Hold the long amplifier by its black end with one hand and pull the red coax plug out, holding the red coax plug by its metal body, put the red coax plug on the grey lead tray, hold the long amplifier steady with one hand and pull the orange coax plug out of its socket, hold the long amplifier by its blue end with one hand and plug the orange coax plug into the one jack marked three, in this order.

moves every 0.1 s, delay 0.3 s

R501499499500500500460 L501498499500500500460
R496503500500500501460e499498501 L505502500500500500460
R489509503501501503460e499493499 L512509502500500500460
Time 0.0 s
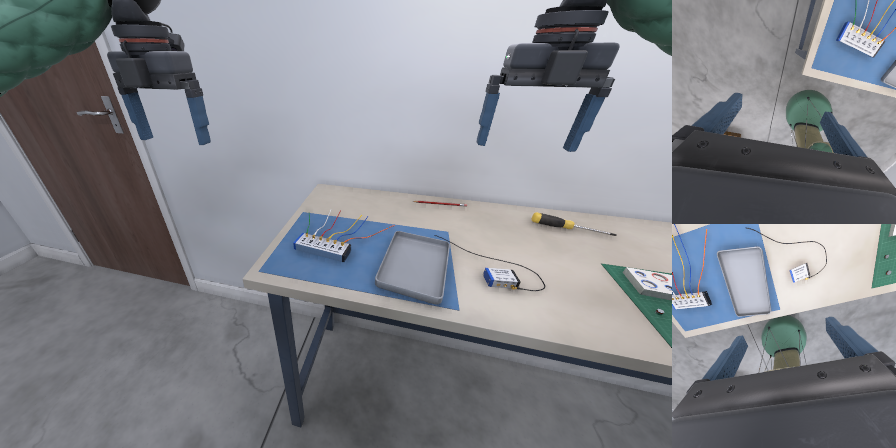C532 R574529352500600500597500474110e669529290 L432532368500600500597500474110e333533316

R482516506502501504460e498490499 L520517506500501500460
R476522509502501506460e497487499 L527524509500501500460
R471526512503502508465e496489501 L532529511500500500460
R467530513503502509500e493500509 L536532511501500500460
R464532514503502509500e492515517 L538534512501501500476
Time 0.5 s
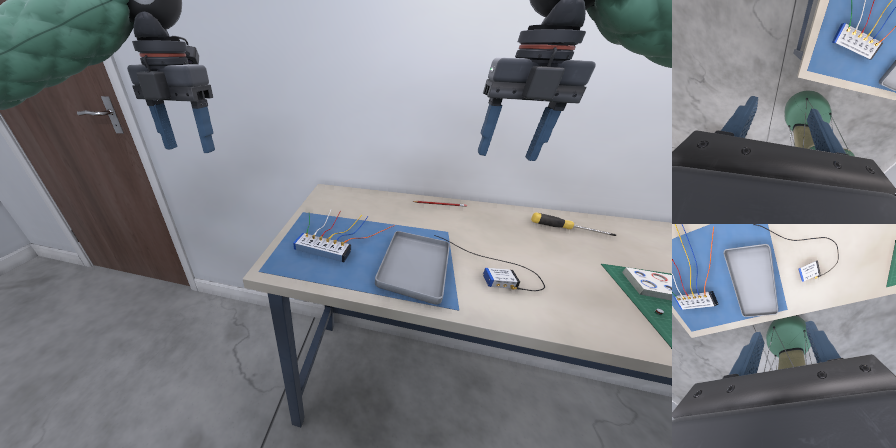C532 R567536355495600501596505473038e668524289 L440539371500600499596500473056e336532320

R464533514504502509500e490522521 L538534513
R464532514504502509500e489532524 L537534513500501500500
R465531513503502509500e488534524 L536533511
R465531513503502509500 L537533511501501499500
R465531513504502509500 L538533512501501499500
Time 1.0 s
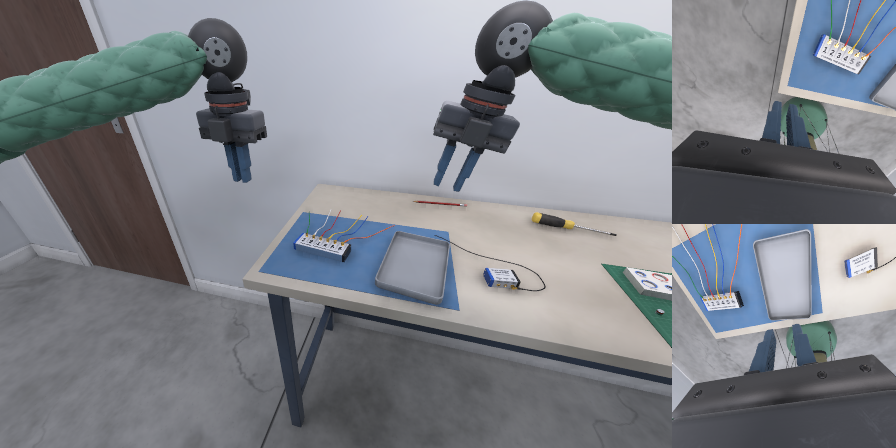C532 R548553363480598508593522470025e664530296 L459558378499600499596501472010e346533333

R464531514504502509500 L537534512
R463532514503503509500 L538535513500501500500e532507529
R464533514503503509500 L537534513
R465532514504502509500 L534531511
R465531513504502509500 L528528509
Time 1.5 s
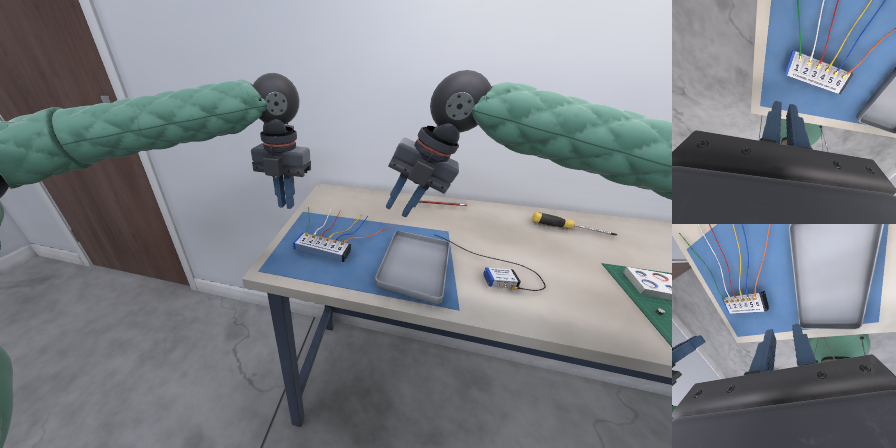C533 R527572371464592514586539467025e657544306 L480579386499600499596500470010e360536346

R468529512503502508500e484528515 L519526505e514509512
R475526510502501506500e487523511 L511520503e511510509
R482524506 L507512501e508508507
R490518504501501502500 L505506500
R494514501
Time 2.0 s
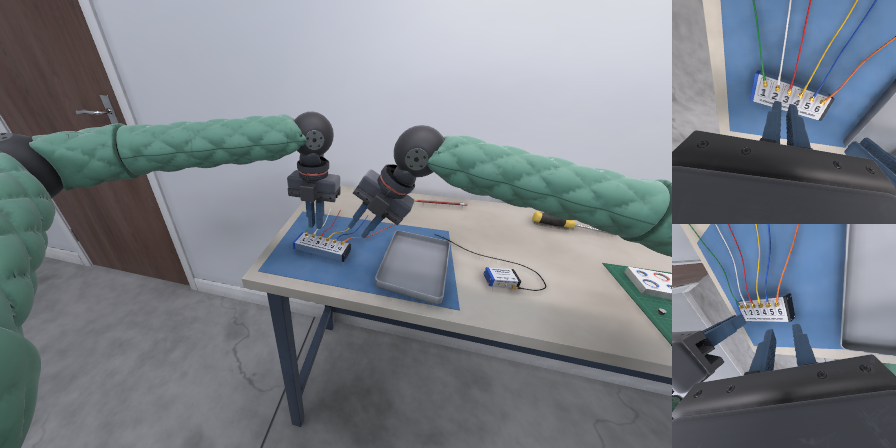C533 R511587378454587519580550467025e650557314 L491591389500600499596500470010e370540354

R497506500 L501499499
hold
hold
R501499499
hold
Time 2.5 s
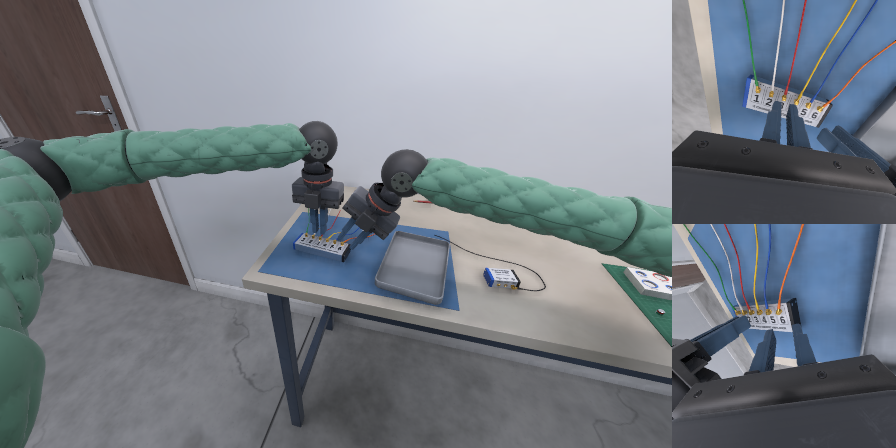C533 R508594379452586520579552467025e648561316 L492594390500600500596500470010e371541355

hold
hold
R501497498 L501497498
hold
L501497498
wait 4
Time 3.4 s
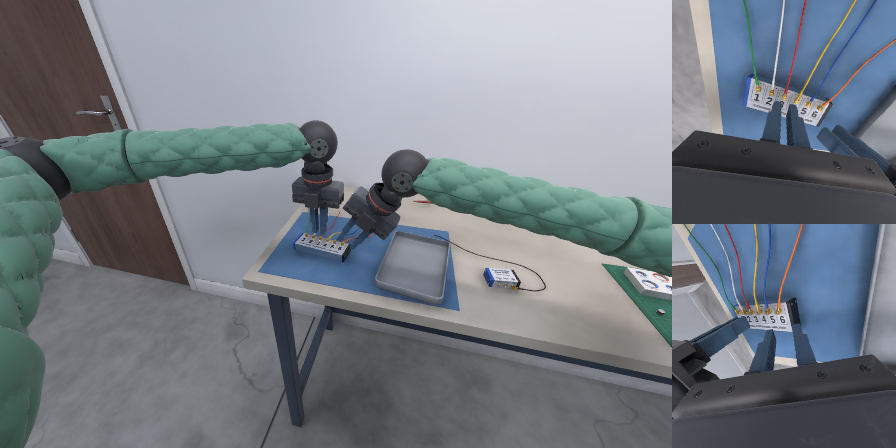C533 R508594379452586520579552467025e648561315 L492594389500600500596500470010e371541355

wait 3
R500505499 L501505499
R499512500 L501510500501499500500
R498515501 L500510500
R498513501 L500506500
R498510500 L501503499
R498509499 L501502498
R498510499 L501502498
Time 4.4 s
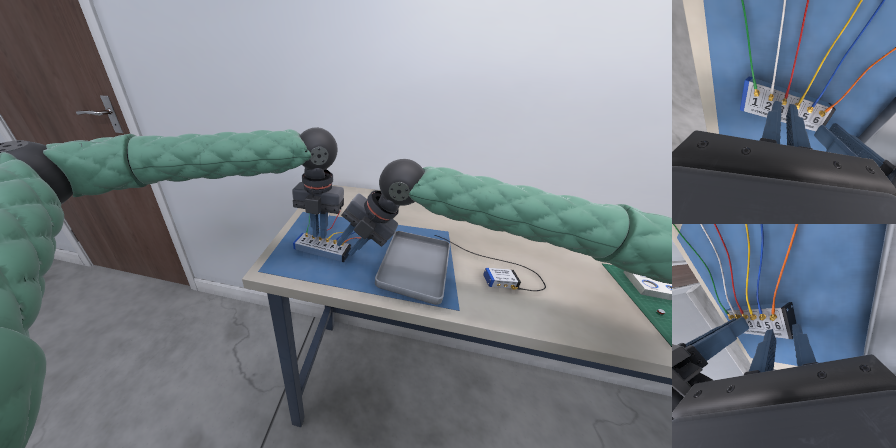C533 R507600380452586520579552467025e647565316 L492598390500600500596500471010e371542355

R499512500 L500502499
R499514500 L500501500
R498517500499500499494e495508503 L501502500
R498519500
R498521500
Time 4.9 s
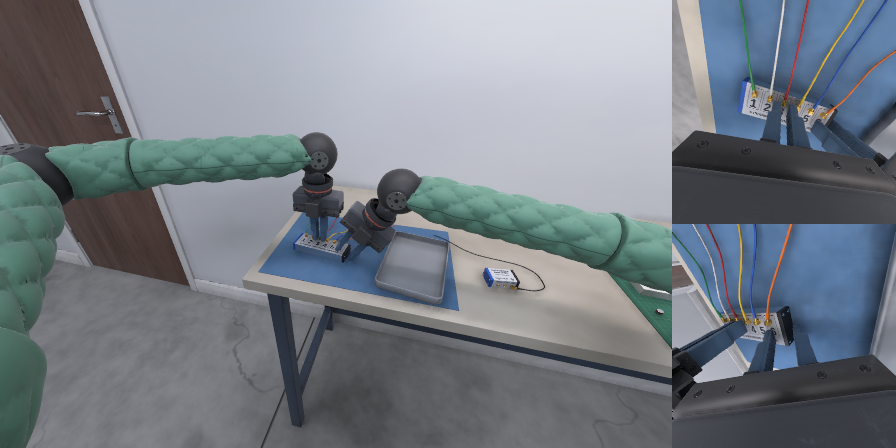C532 R507603380451585521578553468026e647568316 L492600390500600501596500471010e370544356

hold
L500499500
hold
R499521500498500495506
hold
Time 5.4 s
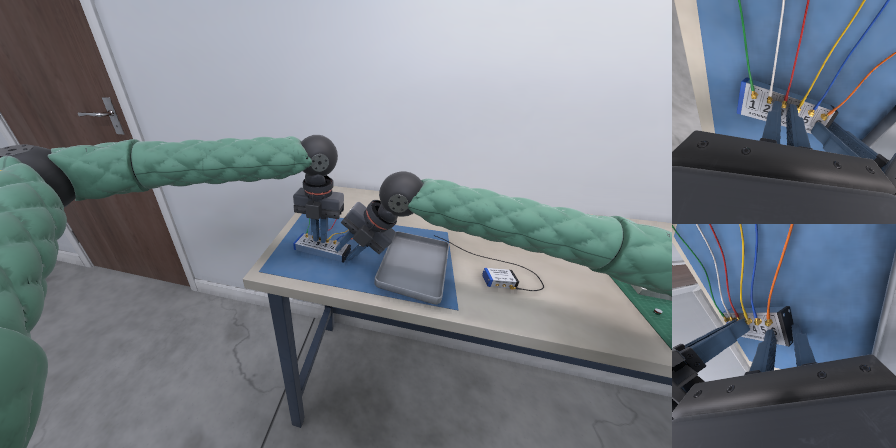C532 R507603381449583522577556468024e648569316 L492600391500600500596500471010e371544357

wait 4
L500498500
hold
hold
hold
R499522500497500495490
hold
hold
hold
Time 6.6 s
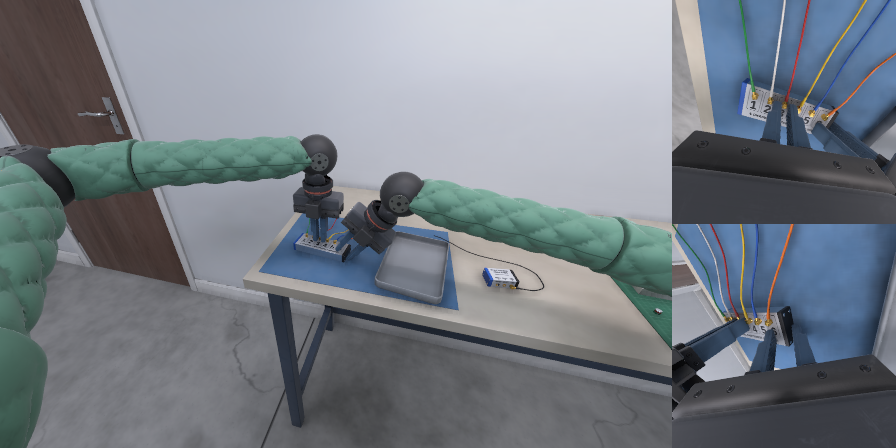C532 R507603381449583522577556468024e648569316 L492600391500600500596500471010e371544357

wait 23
R499522499498500495504
hold
hold
R499522499497500495490
hold
hold
hold
R499522499498500495504
hold
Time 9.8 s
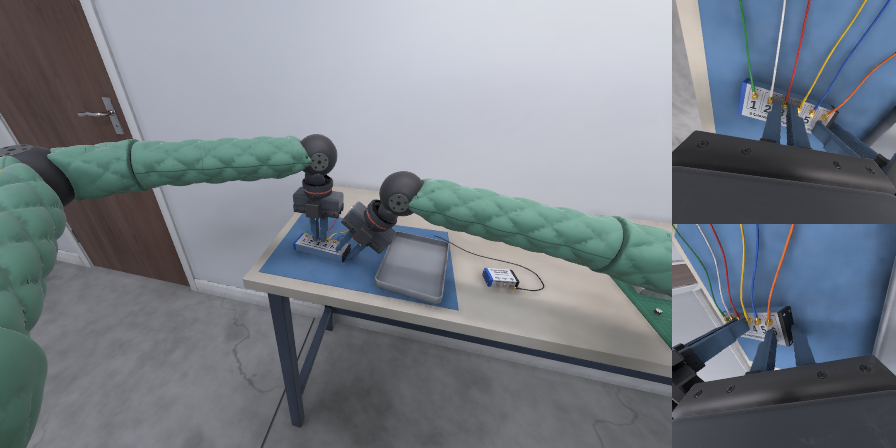C532 R507603381449583522577555469023e648569316 L492600391500600500596500471010e371544357

hold
hold
R499522499497500495490
hold
hold
hold
hold
R499522499498500495504
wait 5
R499522499497500496490
hold
R499523499
hold
hold
R499523499498500495504
hold
R499523499497500495490
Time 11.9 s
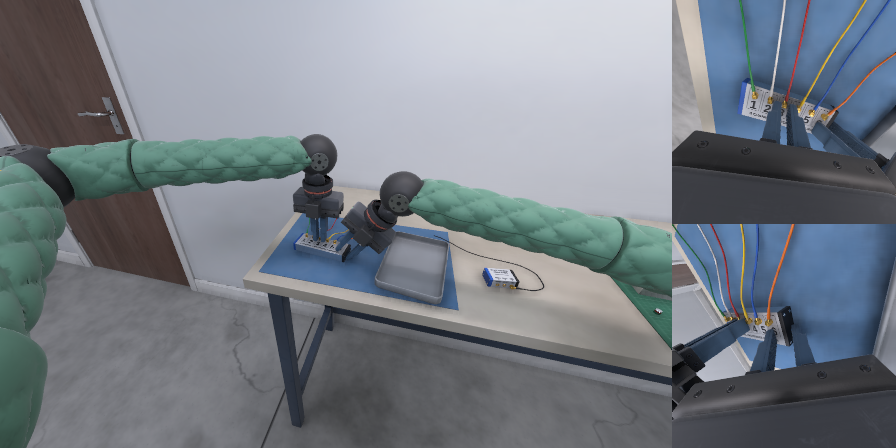C532 R507603381449583522577556469023e648569316 L492600391500600500596500471010e371544357

hold
hold
hold
hold
hold
R499523499497500495504
hold
hold
hold
R499523499498500495490
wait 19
L500500500
L500501500500500500491
hold
hold
hold
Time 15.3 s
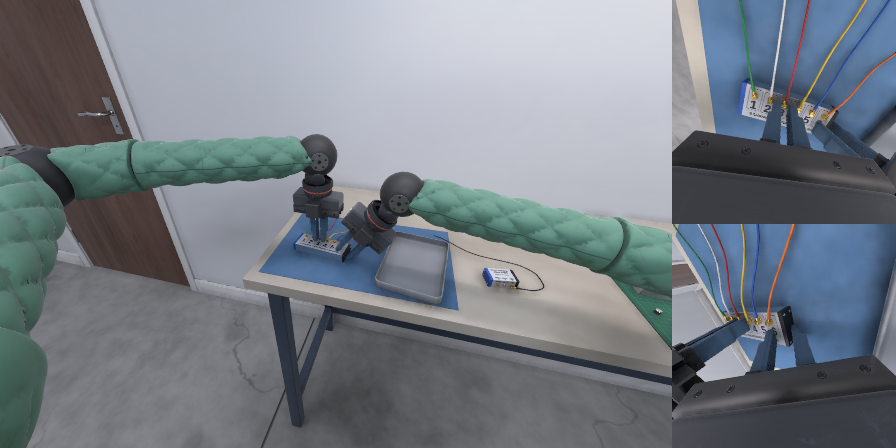C532 R507603381448583522577556469023e648569316 L492600391500600500596500471010e371544357

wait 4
L501500500
hold
hold
hold
R499523499497500495504
L501498500
L501497500
R499523499497500495490 L501495500
L501492500
L501488500
L501484500
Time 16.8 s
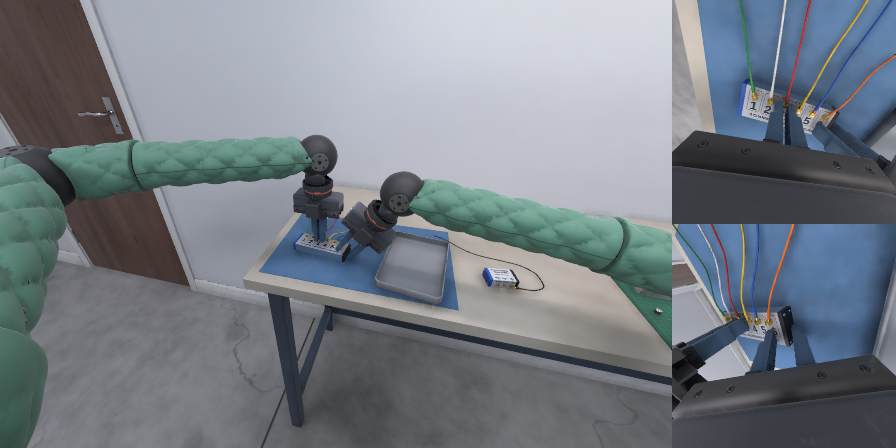C532 R507603381448583522577556469023e648569316 L492600391500600500596500471005e371544357

L501483499
R499523499498500495504 L500484499
L500489500
hold
hold
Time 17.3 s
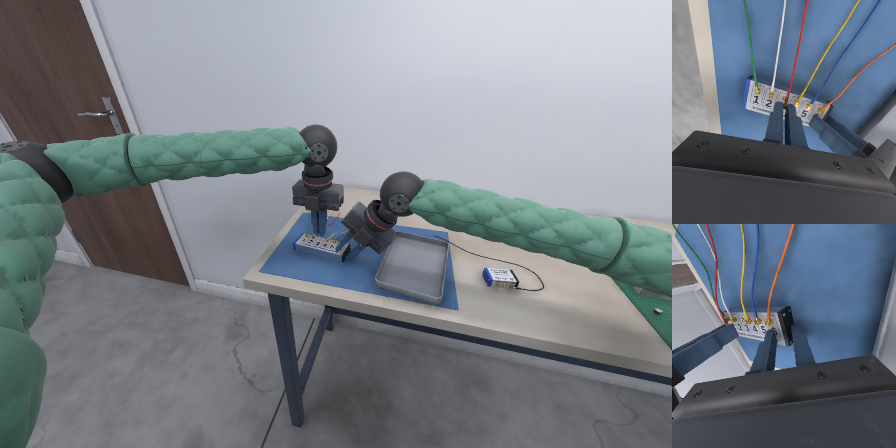C532 R506603381448583522577556469023e648569316 L492593391500600501596500471005e371542357

R499523499497500495490
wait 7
R499523499497500494504
hold
hold
R499523499498500495490
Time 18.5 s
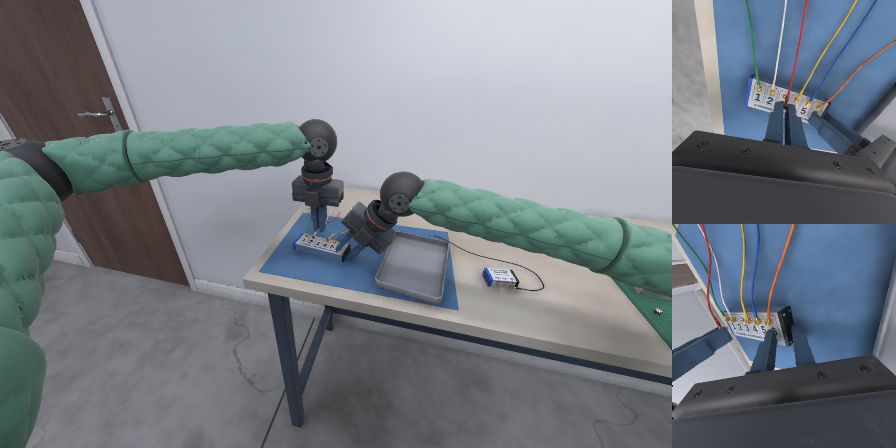C532 R506603381449583522577556469023e648569316 L492593391500600500596500471005e371542357

hold
hold
R499523499497500495500
hold
R499523499497500495504
hold
hold
hold
R499523499498500495490
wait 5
R501518498497500495510 L501489499e503494501
R502511498 L501477498e504490501
R503503498 L504465496500501500500e507486502
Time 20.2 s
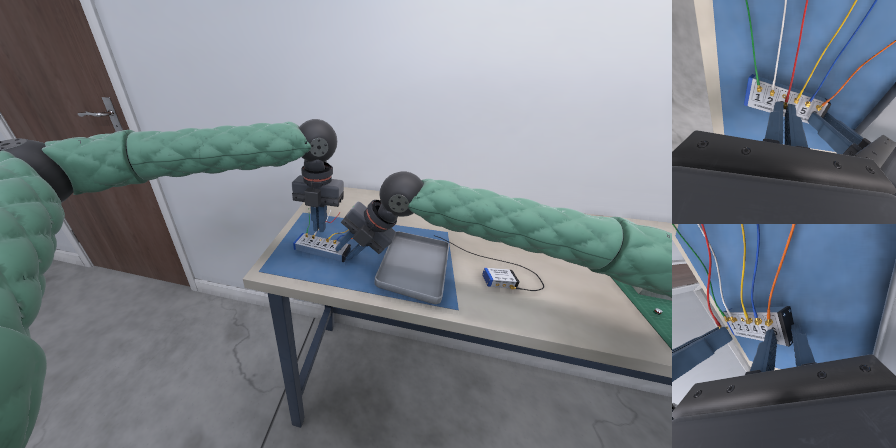C532 R506603381449583522577556469023e648569316 L492593391500600500596500471005e371542357

R504492497 L508460493500503500500e509484503
R512477494 L511455490500505500500e512480504
R523466492499501497492 L514454486500506500500
R536472497498501494500 L519459482500508500500
R547485505496502490478e513479489 L523470480500511501500
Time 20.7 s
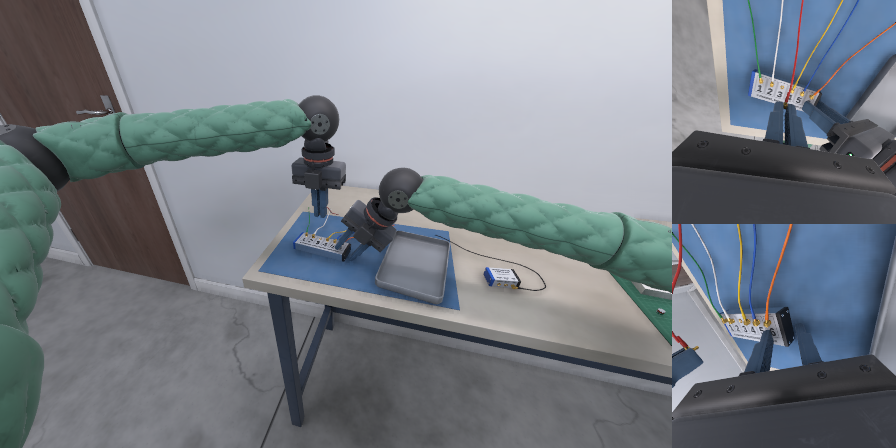C533 R509598379452585520579552467033e649564314 L495575388500600500595500467005e374532355

R553494512494503488500 L529483477500513500500
R556497514493503487500 L533492474499515500500
R558497514493503486500 L537496470499517500500e533496516
R558497513493503486500 L538499468500518500500e537496516
R558496512494504486500 L538501467500518500500e535497515
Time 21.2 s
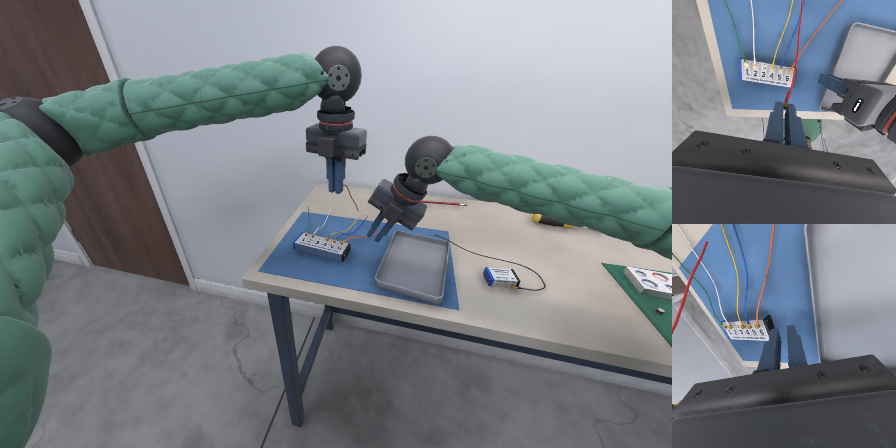C532 R530591382466593515584538461011e656553308 L506561379500600500587500451005e384525360

R556497512494504486500 L536505470500516500500
R549496511495503488500 L529511476500513500500
R540497509495502490500e500491499 L523520481500510499500
R530498507496502492500e498491501 L515530486500507499500
R520498505498501494500e497497503 L510538490500504499500
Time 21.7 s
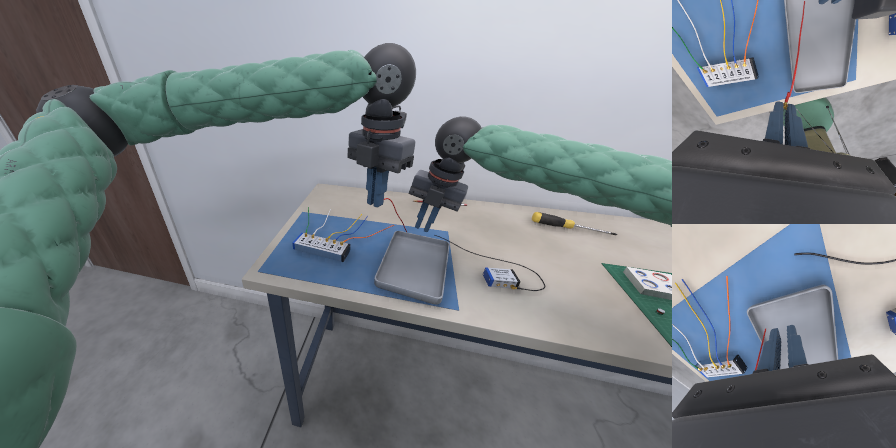C532 R560590389490599505588511453011e660545303 L525563364499600500568501427005e401523367

R511498502e497500503 L505545494500502500500
R503499500e497501503 L502546497500501500500
Re496505505 L501542498
L500533498
L500524498
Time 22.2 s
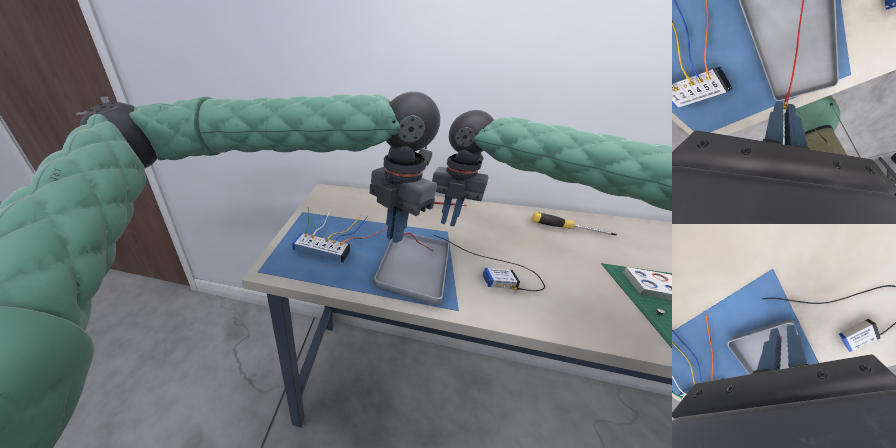C533 R572589392500600500587500451011e661541302 L531582358500600500560500420005e406533371

L500517499
L500507499
L500501499
hold
R500499499
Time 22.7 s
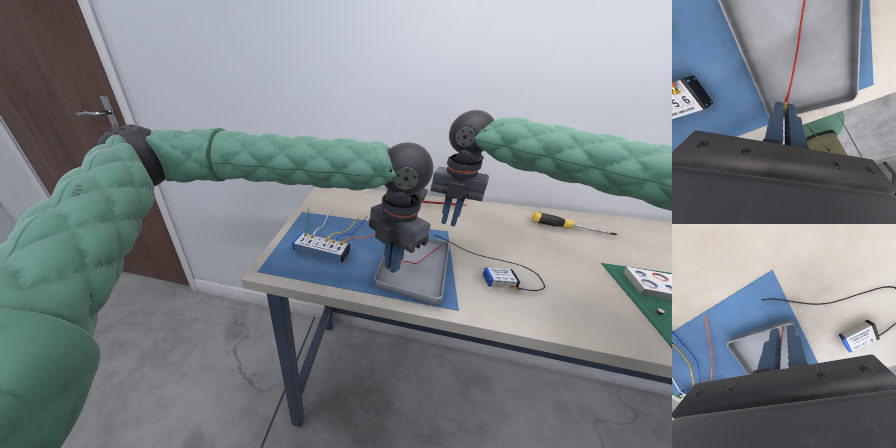C533 R572589392500600500587500451011e661542302 L532597358500600500560500420005e407540372

hold
hold
R499499499 L499499499
R498499499
L499498499
L499498499
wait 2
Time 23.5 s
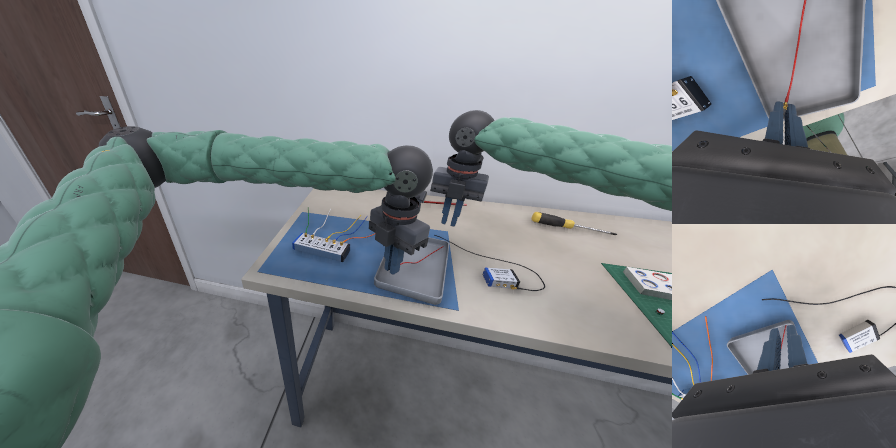C533 R572589392500600500587500451011e660542302 L531597358500600500560500420005e407540372

L499505499
L499511499
L500513499
L500510500
L499507499
L499505499
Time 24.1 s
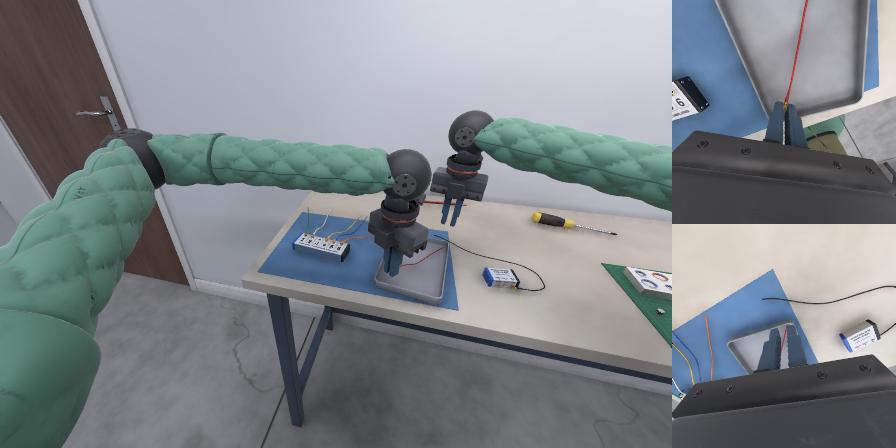C533 R572589392500600500587501451011e660542302 L531600358500600500560500420005e407542372

hold
hold
hold
L500499499500500500510
L500499499500500500509
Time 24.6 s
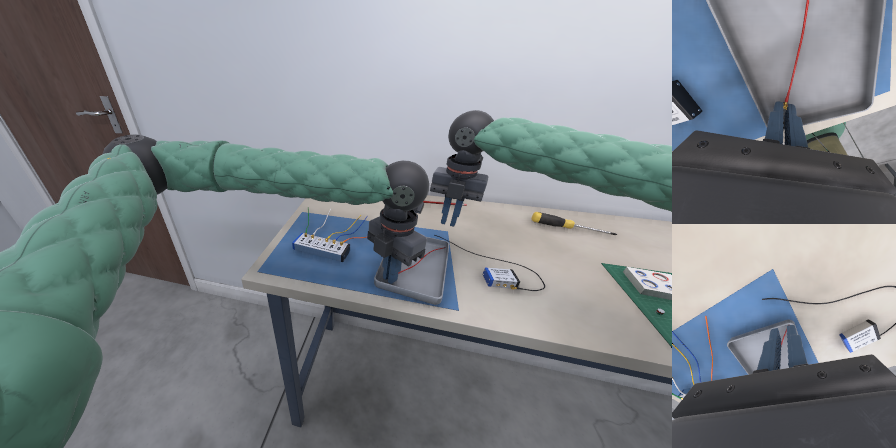C533 R572589392500600500587500451011e660542302 L531603358500600500560500420005e407544372

hold
hold
hold
hold
L500491499
L499483499e501491499
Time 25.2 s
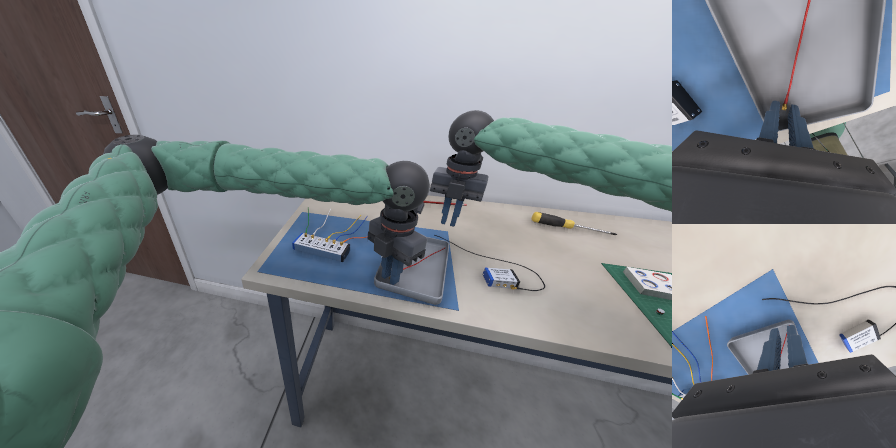C533 R572589392500600500587501451011e660542302 L531604358500600500560500420014e407544372

L499473500
L497467501500499499500
L488468506499497498500
L476474513497494496525
R499499500 L465483521495490495500
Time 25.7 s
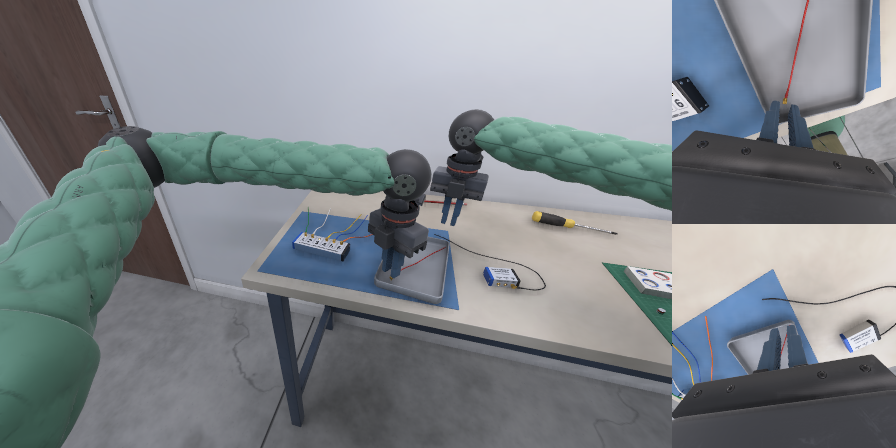C533 R572589392500600500587501451011e660542302 L531595358500600500560500420014e406537371

R497499500 L459490525495488493500e449512481
R486499498 L456496527495487493500e448514478
R474498496 L456498526494487493500e449516476
R462499494 L455499527494486493500e451517474
R455498494 L456498528495486492500e455517473
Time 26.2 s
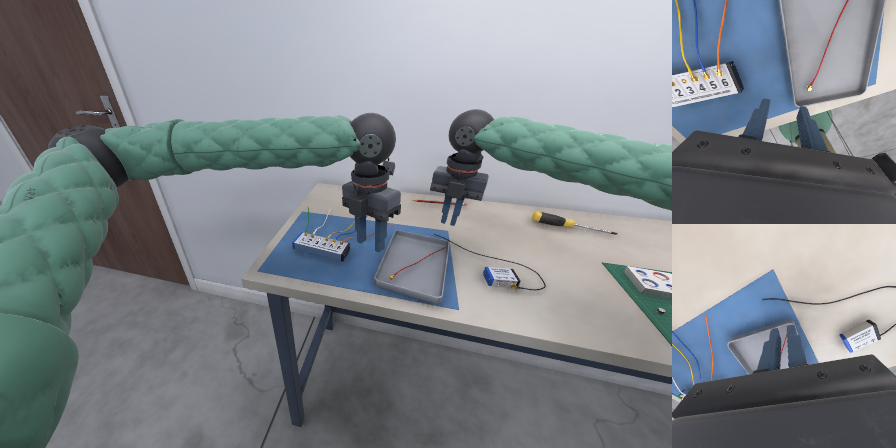C533 R571589392500600500587500451011e660542303 L516586368510599494572489431039e382540362

R451498493 L458498526495487492500e462514474
R450499493 L458499526494487493500
R448499493 L462501524495488494500
R450499493e466500526 L469506520496491495500
R449498492500500500500e463497526 L478513515498495497500
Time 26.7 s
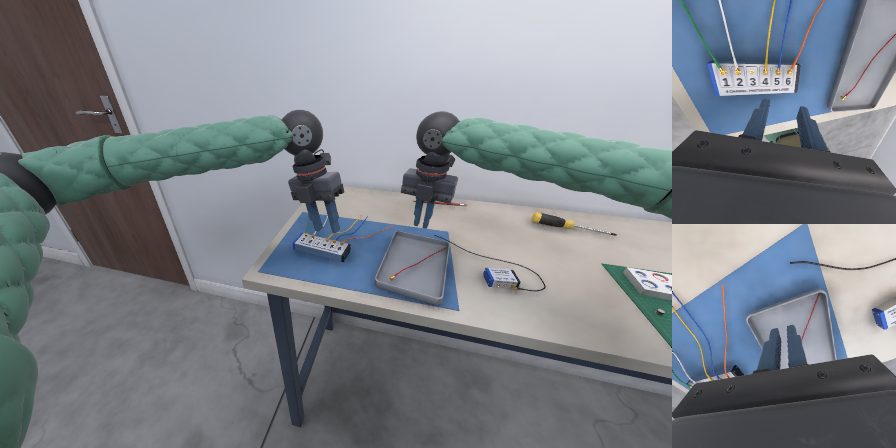C533 R549589389500600500587500451011e648541314 L493586382526596488583471453039e358547346

R449498492e461499526 L486518509499498499500
R451500493e462502524 L493516503
R456502494e465504521 L496509501
R465506494e471508517 L499504500
R475510495e477508513
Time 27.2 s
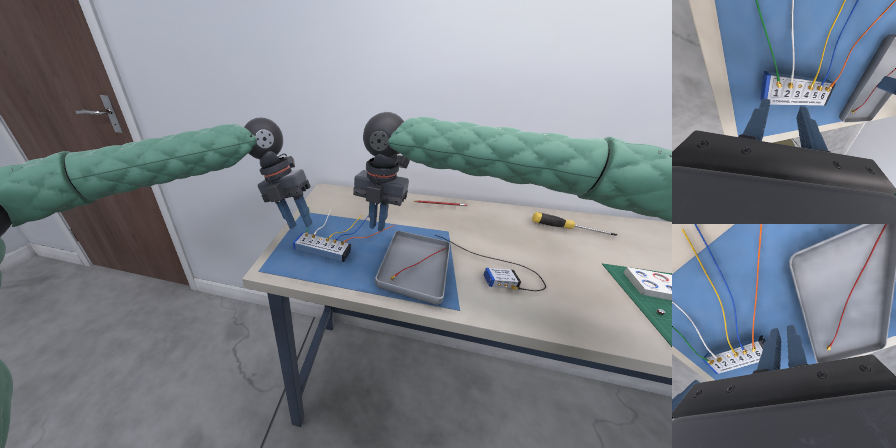C533 R522589386501600500587500451011e631539327 L480593391534593486586463464039e351552339

R484510496
R489506497
hold
R499499499
hold
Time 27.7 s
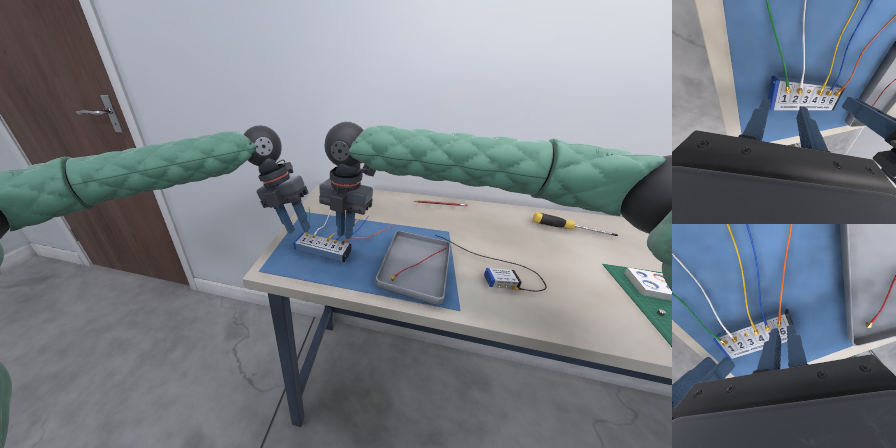C533 R506594384500600500587500451011e621541332 L479594392533593486586464464039e350553339

hold
hold
hold
R501498499
R502498499 L502498498
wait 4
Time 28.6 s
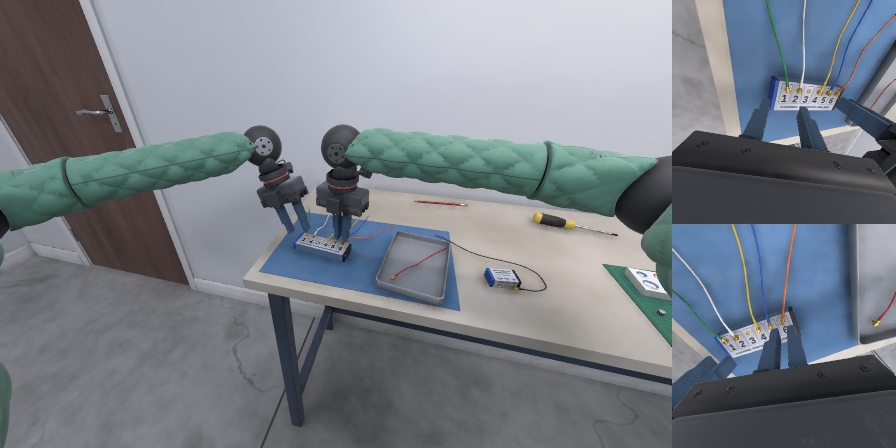C533 R506594384500600500587500451011e621541332 L480594391533593486586464464039e351553339

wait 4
R500503499500499500500 L501504499
R500508499500498500500 L502510499501499500500
R501508499 L503513498
R501505499 L503512498
R501503499 L503510498
R500503499 L503509498
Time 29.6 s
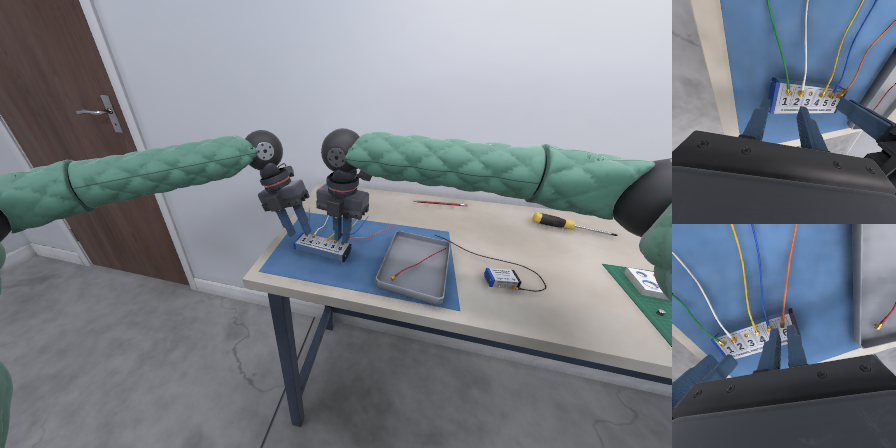C533 R506597384500600500588500452011e621542332 L480599391534593487586464465039e351554339

R500502499 L503510498
R500502499 L503511498
R501501499 L502512498e504503504
R501502499 L503515498500500501495
L503517498
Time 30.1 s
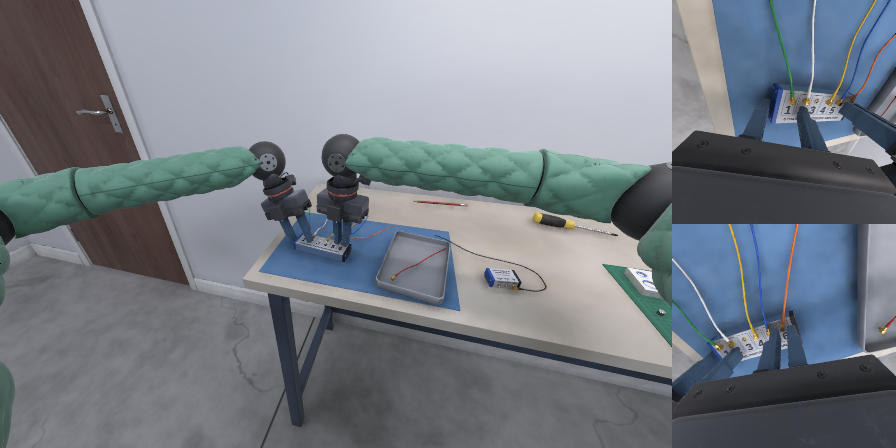C532 R506599385500600500588500453011e621544333 L481603391535593487586463465040e351556340

L503519498
hold
L503520498
L503520498501500504505
R501499500
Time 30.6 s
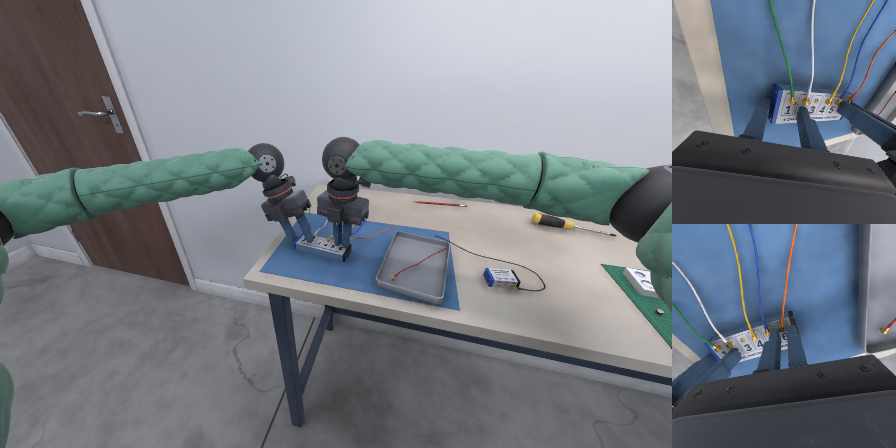C532 R506600385500600500588500452011e621545334 L481603392536592486585461465039e351556341

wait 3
R500498500500500500489
hold
hold
L503520498501500504500
hold
hold
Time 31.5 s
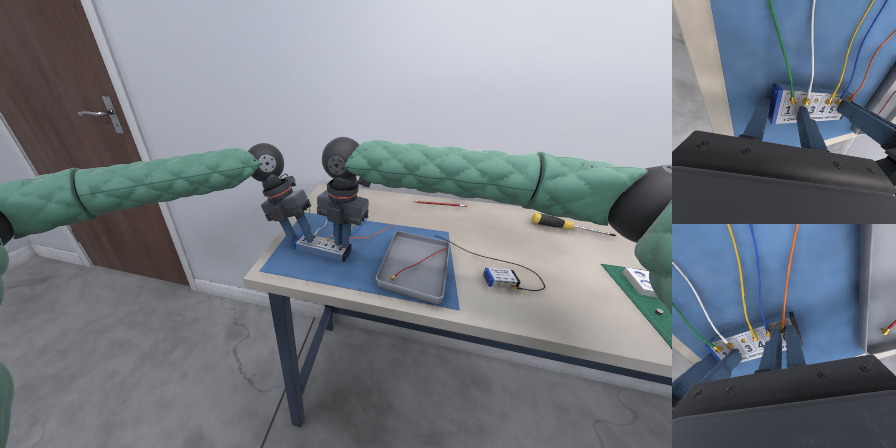C532 R506600386500600500588500453005e621545334 L481603392536592486585461465039e351556341

R501497499
R501495499
R501493499
R501490499
R501488499
R501487499
R501491499
R500492500
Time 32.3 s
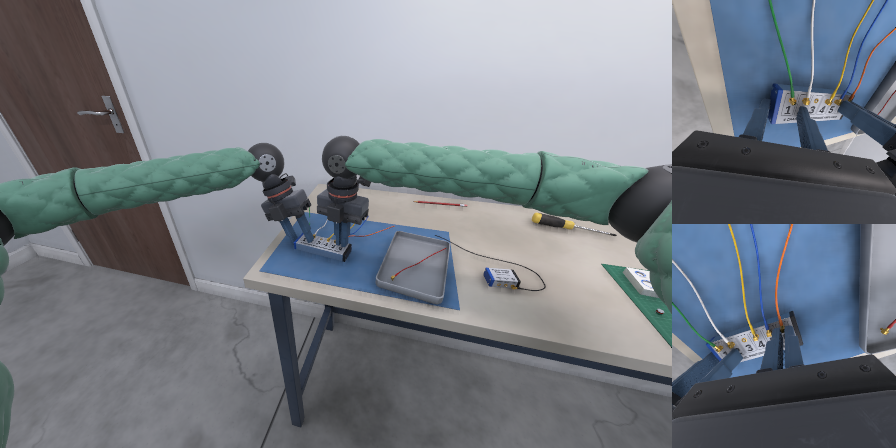C532 R506598385500600500588500453005e621544333 L481603392536592486585461465039e351556341

R500494500
hold
hold
R501499499
hold
